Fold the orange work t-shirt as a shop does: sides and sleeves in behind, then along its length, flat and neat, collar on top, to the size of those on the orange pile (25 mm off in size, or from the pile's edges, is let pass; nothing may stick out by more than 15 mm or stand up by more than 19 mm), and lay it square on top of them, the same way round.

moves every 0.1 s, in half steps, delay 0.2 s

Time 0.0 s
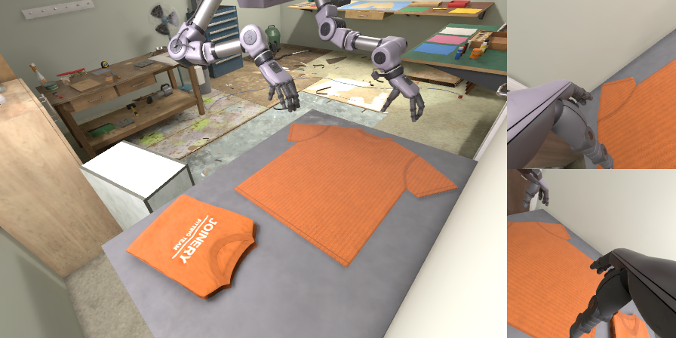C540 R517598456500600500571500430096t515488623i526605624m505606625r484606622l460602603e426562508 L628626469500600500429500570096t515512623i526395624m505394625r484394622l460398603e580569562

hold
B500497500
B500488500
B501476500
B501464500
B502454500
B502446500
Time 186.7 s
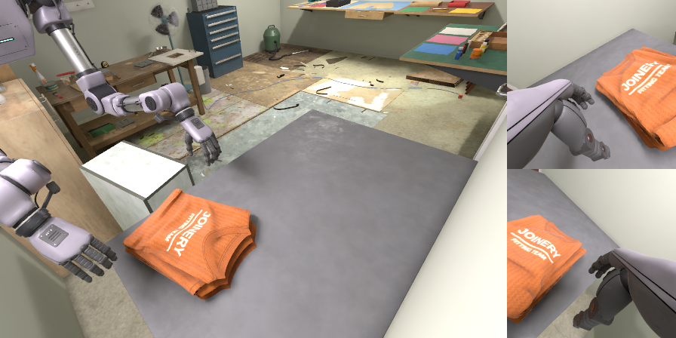C540 R392630333499599512593506462078t515500624i525593625m505594625r485593622l463589609e305587382 L441630426490599494417495556079t515500625i525406625m505407625r485406622l462408608e351588469

B537501500
B548501500
B557501500
L503498497 B562501500
B565501500
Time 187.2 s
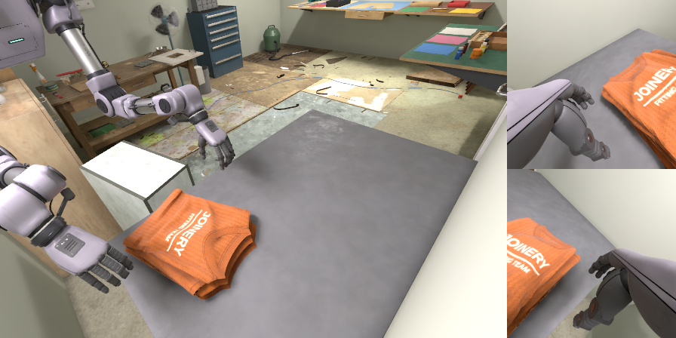C540 R408630325499599512592505462078t515500624i525593625m505594625r485593622l463589609e318587376 L457630418490599494417495556079t515500625i525406625m505407625r485406622l462408608e364588463

B565501499
B561501499
B555501500
B548501500
B537501500
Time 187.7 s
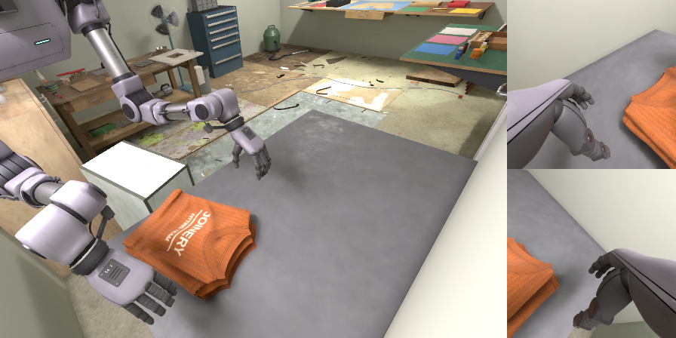C540 R438630310499599512592505462078t515500624i525593625m505594625r485593622l463589609e348587361 L487629402490599494417495556079t515500625i525406625m505407625r485406622l462408608e394587447

B524500500
L495504504 B511500500
hold
hold
hold
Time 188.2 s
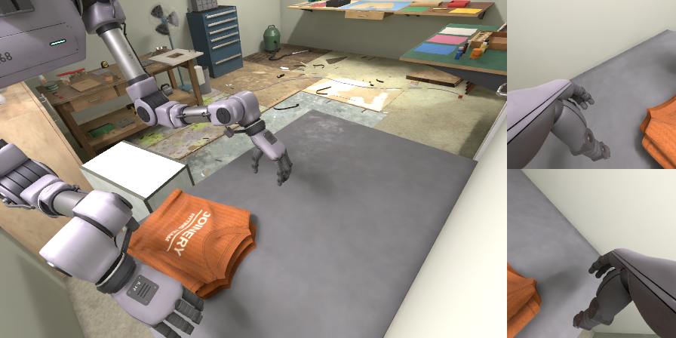C540 R451630303499599512592505462078t515500624i525593625m505594625r485593622l463589609e364587353 L500630396490599494417495556079t515500625i525406625m505407625r485406622l462408608e410587440

hold
hold
hold
Lt512510499i500502501m500490500r499493500l499493497
Lt511516497l499494497
Lt511519494i500501501m500491500r499493500l499494497
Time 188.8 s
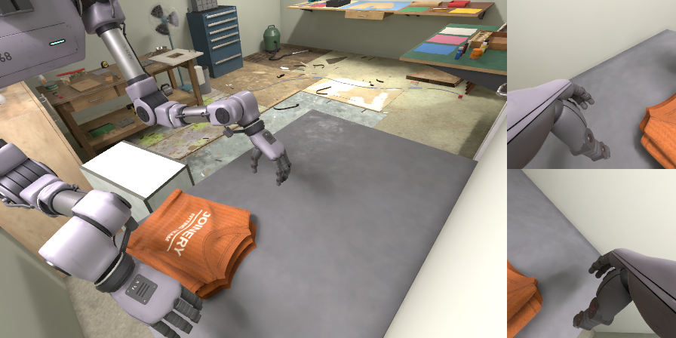C540 R450630303499599512592505462078t515500624i525593625m505594625r485593622l463589609e364587353 L499630396490599494417495556079t515500625i525406625m505407625r485406622l462408608e409587440

Lt511519492i500499501m500494500r500495500l498493496
Lt511516491i500498500r500495500l498492496
Lt512511492i500496500m500498500r500496499
Lt512509492i500495499
Lt512504494r500499500
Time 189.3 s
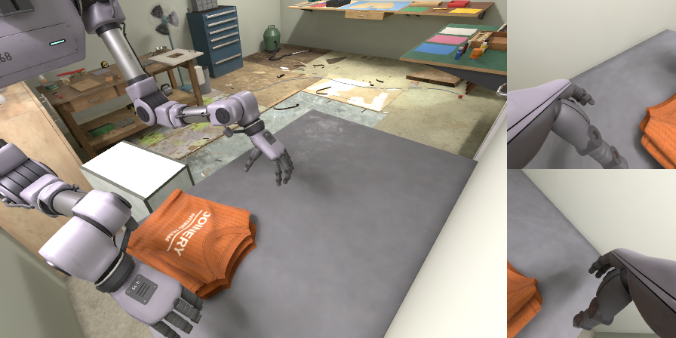C540 R450630303499599512592505462078t515500624i525593625m505594625r485593622l463589609e364587353 L500630396490599494417495556096t534523618i525407627m505394625r484396622l460396602e409587440

Lt513501496i500496499
Lt513500496i500498500
Lt512500495
Lt511505491i500498500
Lt511505491i500496499
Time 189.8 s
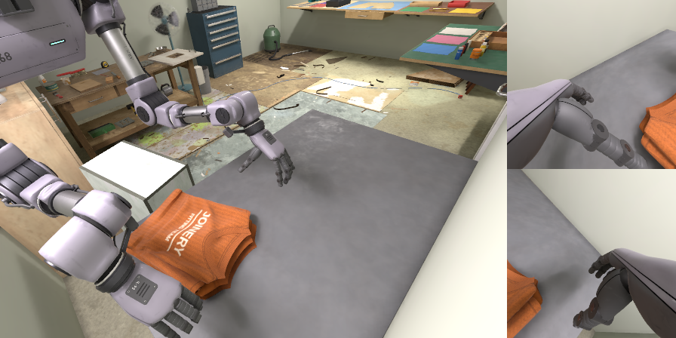C540 R450630303499599512592505462078t515500624i525593625m505594625r485593622l463589609e364587353 L500630396490599494417495556096t557525611i525400626m505394625r484394622l460395602e409587440

Lt511501493i501495499
Lt511499493
L499500503t511501491
Lt510500491
Lt510498492
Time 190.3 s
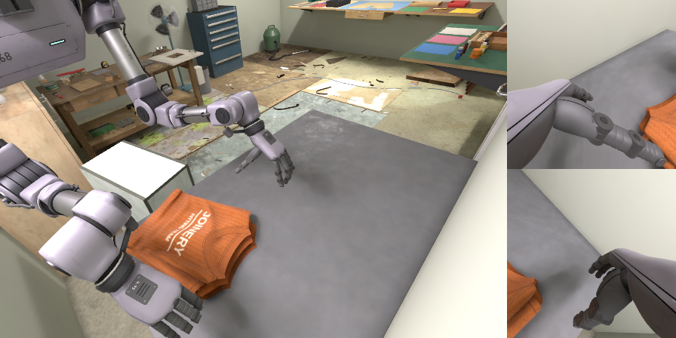C540 R450630303499599512592505462078t515500624i525593625m505594625r485593622l463589609e364587353 L500630396490599494417495556096t573527601i526396625m505394625r484394622l460395602e409587440

Lt510497492
Lt510497492
Rt512489499i500497502m500510500r499507500l499505498 Lt510496492
Rt511484497l499504498 Lt509496491
Rt511481495i500499501m500509500r499507500l499504498 Lt509496491
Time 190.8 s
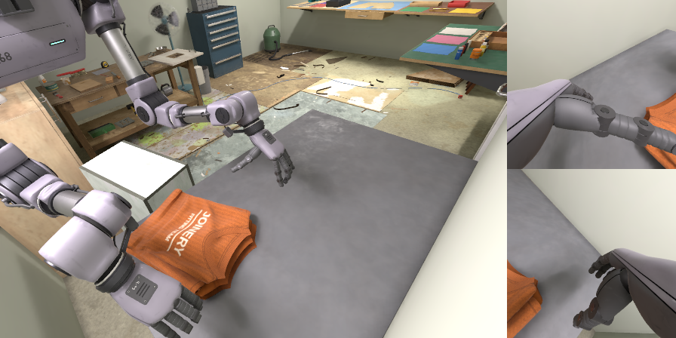C540 R450630303499599512592505462079t515499625i525593625m505594625r485594622l463590609e364587353 L499630396490599494417495556096t591525586i526396625m505394625r484394622l460395602e409588440

Rt511482492i500504500m500505500r499506500l499504498 Lt508496490
Rt512485492i501505500r500505500 Lt508496490
Rt512489492i500505500r500504499 Lt507496490
Rt512491492i501506499 Lt507495490
Rt512493493i501508498 Lt506495489
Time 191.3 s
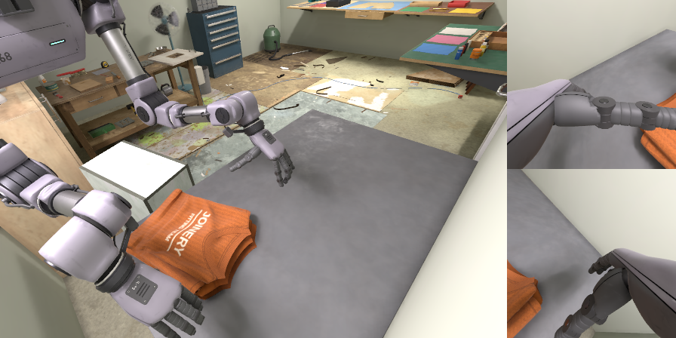C540 R450630303499599512592505462096t534477618i525595627m505606625r484604622l463591608e364587353 L499630396490599494417495556096t604519572i526396625m505394625r484394622l460395602e409588440

Rt512498495i501508498l499504498 Lt506495489
Rt512499495 Lt506495489
Rt512497493 Lt505494489
Rt512499494 Lt504495489
Rt512500494l499504498 Lt504496488
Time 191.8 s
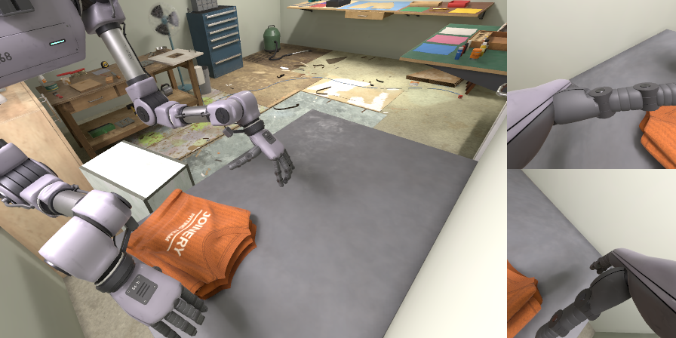C540 R450630303499599512592505462096t554470609i526604625m505606625r484606621l463592608e364587353 L499630396490599494417495556096t615511555i526396625m505394625r484394622l460395601e409588440

R496504501499494498500t511499493 L497504503499506498500t503494488
R487514504499484496500t511497491 L490514509497516497500t503494488
R478520505498476494500t510496490 L484520516496524495500t501499490
R477522505498472494500t510497490l499504498 L483524518496528495500
R478522505498472492500t510498489 L484522516494528495500
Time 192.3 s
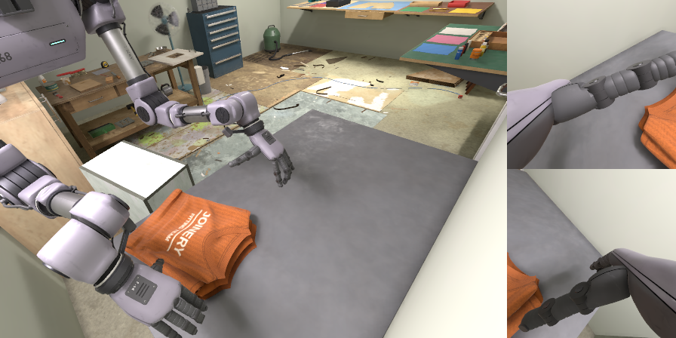C540 R449631304500599511595504469096t575476602i526604625m505606625r484606621l462592608e360588352 L498631397491599494422497562090t622500535i526396625m505394625r484394622l460395601e408589444

R480522504498472492500t510500490 L484522516494526495500
R479522507498474494500t509501491l499504498 L482520516496526495500
R480520504498474494500t509503491 L485520517496526493500
R480520504500474492500t509503491 L485522517494526495500
R478522505500472492500t509504491l499504498 L485522517494526495500
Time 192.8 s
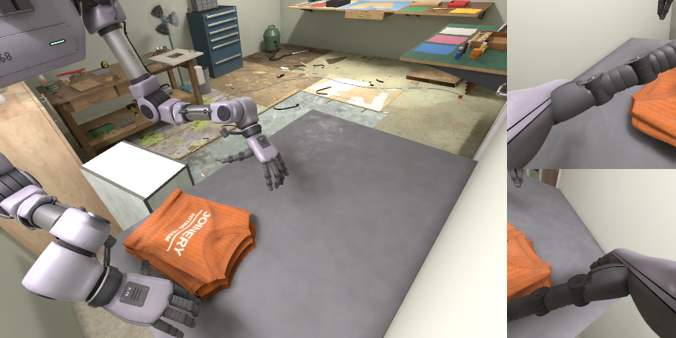C540 R443637305503600509600497494096t591476586i526604625m505606625r484606621l462593608e352590348 L494637402494600492440503580090t622500532i526396625m505394625r484394622l460395601e407590453

R478522505498472494500t508504491 L484522516496528495500
R478522505498474494500t508504490 L484522516496528495500
R478522505498474494500t507504490l499504498 L485522517494526495500
R478522505498472494500t507504490 L483522518494526495500
R478522505498472494500t506504489 L485522517496528495500
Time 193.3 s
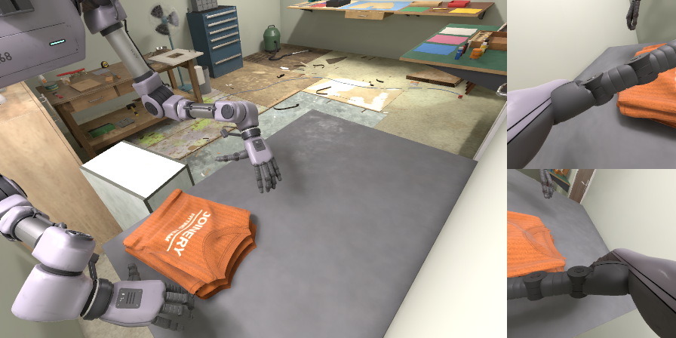C540 R438643306508599509598491519096t605482571i526604625m505606625r484606621l462593607e346590342 L490643406497599489462509592090t622500532i526396625m505394625r484394622l460395601e408590461

R480520504498474492500t506505489l499504498 L485520513496526495500
R480522504498474492500t505504489 L486520515494526495500
R478522505500472494500t505505489 L483522518494528495500
R478522505500472494500t505505489l499504498 L485522517496528495500
R480520504498474494500t504505489 L486520515496526495500
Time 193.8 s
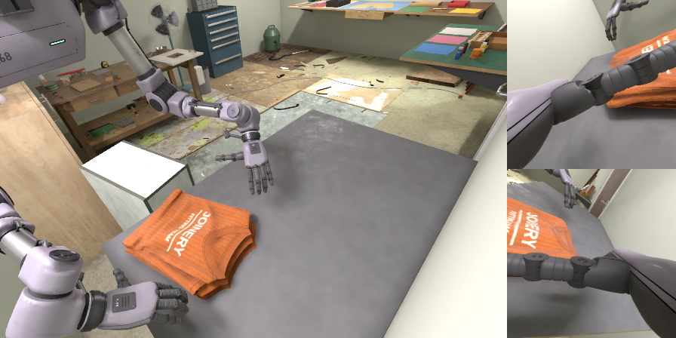C540 R433648307511599509590486541096t614489556i526604625m505606625r484606621l462594607e344589338 L486648409499599485484514598090t622500532i526396625m505394625r484394622l460395601e410589466

R484516503499480496500t503505488l499504498 L487516512497520497500
R492508502499490498500t502502487l499504498 L494508508497510499500
Rt502504489l499504498
R500500500l499504498
Rl499504498
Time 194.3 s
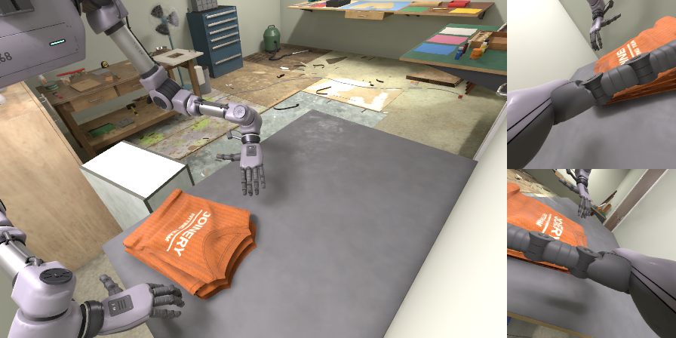C540 R429652308514599510580483558092t621498538i526604625m505606625r484606621l462595607e343588334 L482653413499598482504518598090t622500532i526396625m505394625r484394622l460395601e413588468

R500506500500498500500l499504498 L500506500500502500500
R500514500501494497500l499505498 L500514500500506500500
R502522499501490497500l499505497 L500522500498510501500
R501528497501488497500l499506497 L500530500496512501500
R502532499502486499500l499505497 L501532502496514501500
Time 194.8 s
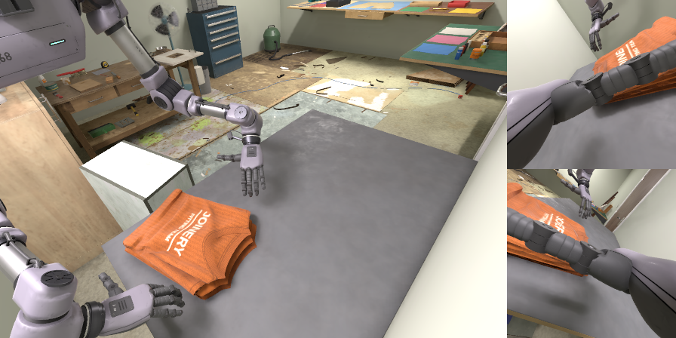C540 R429654309514598511579482559089t622501532i526604625m505606625r484606621l461600604e344588334 L482654413499598482506518598090t622500532i526396625m505394625r484394622l460395601e414588468

R500536500502484499500 L499534503498516501500
R502536499503484497500 L501534502497516499500
R500534500503484497500 L500534500497516499500
R500528500501486497500 L501532502498514501500
R500526500502488499500 L500526500498512501500
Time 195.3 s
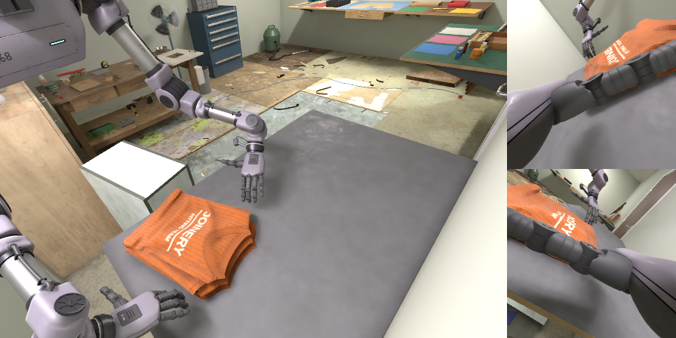C540 R429663308514598515570479569089t622501532i526604625m505606625r484606621l460605601e353585330 L482662413496598479518521596090t622500532i526396625m505394625r484394622l460395601e422585463

R502518499502492499500 L500516500498508501500
R502506499500496500500
R498502501 L500502500
hold
hold
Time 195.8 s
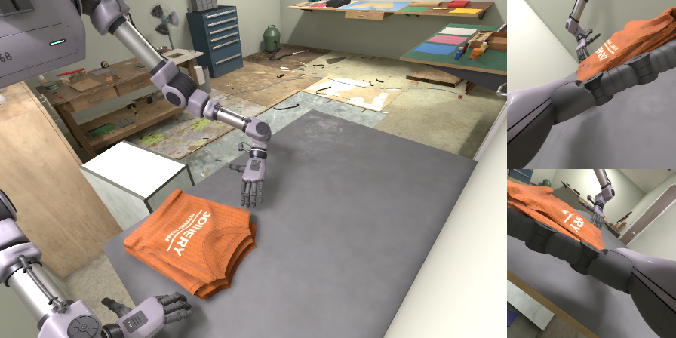C540 R429668308514597517563477574089t622501532i526604625m505606625r484606621l460605601e363581326 L482668413494597478527523594090t622500532i526396625m505394625r484394622l460395601e430581457

L500500500
hold
R499498498
hold
hold
hold
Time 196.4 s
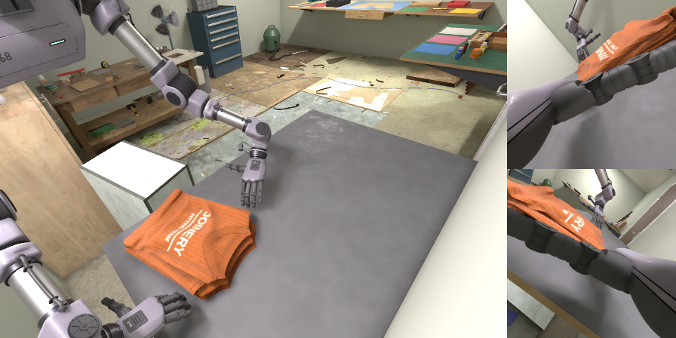C540 R429668308514597517563478575089t622501532i526604625m505606625r484606621l460605601e362581326 L482668413494597478527523594090t622500532i526396625m505394625r484394622l460395601e430581457

R504500505 L499500496500502500500
R507500508500498500500 L495500491
R507500510 L494500487500502500500
R507500510500498500500 L494500487500502500500
R506500511500498500500 L496498487500502500500
R508498512500496500500 L496498489500502500500
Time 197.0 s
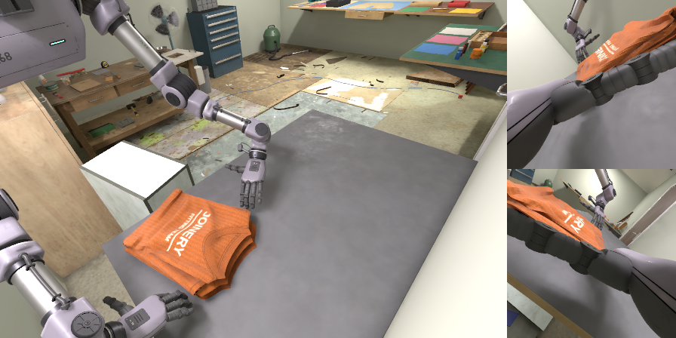C540 R430668310514598517562478575089t622501532i526604625m505606625r484606621l460605601e363581327 L481668411494597478528523593090t622500532i526396625m505394625r484394622l460395601e429581456

R507498510 L494500489500502500500
R507500510500498500500 L494500489500504500500
R505500509500498500500 L496498489
R505498509 L497498490500502500500
R507498508500498500500 L497498490500502500500
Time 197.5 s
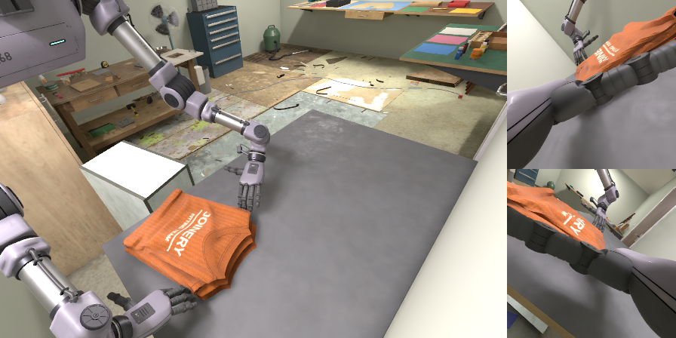C540 R432668313514598518560478577089t622501532i526604625m505606625r484606621l460605601e365581328 L480668408493597478531523592090t622500532i526396625m505394625r484394622l460395601e429581454

R505500509i500503499 L496498493500502500500
R505500509500498500500i501506498 L498498492500502500500
R505500509 L496500495500502500500
R505498509500498500500i501506498 L498498492500502500500
R507498510i501507497 L497498490500504500500
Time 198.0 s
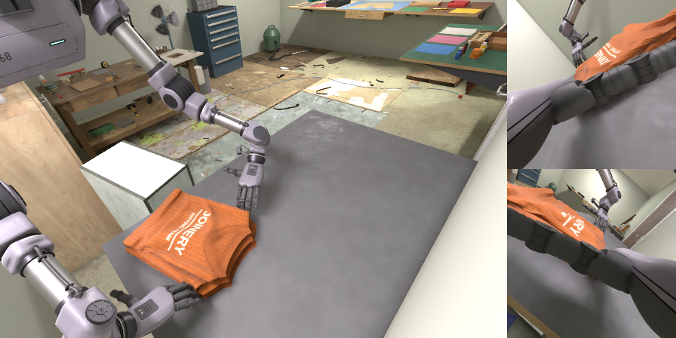C540 R433667315513597518559478578089t622501532i526604625m505606625r484606621l460605601e365581329 L479667406493597478532523592090t622500532i526397625m505394625r484394622l460395601e429582453

R507500510i501508497 L494498489
R508500512500498500500i501508497 L494498487
R507502515i501507498 L494498487500502500500
R507502515i501509497 L494498487
R503504510m500508499 L493500490500502500500
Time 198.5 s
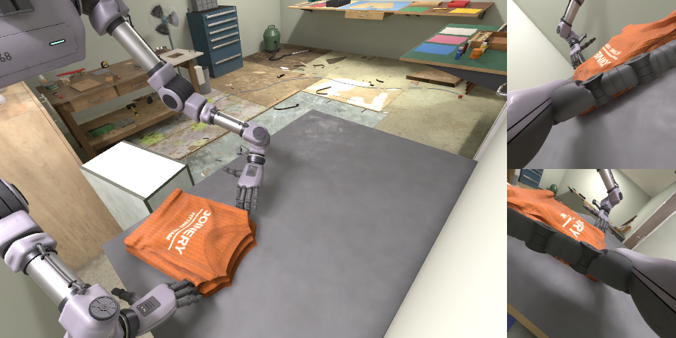C540 R434666316513597518558477579088t622501532i526605625m505604626r484606621l460605601e366581330 L479667404493597479534523591086t622500532i525401626m505397626r484394622l460395601e429582451

Ri500498501m500512498
Ri500496502
L496502493
Rm500512498
Rm500512498
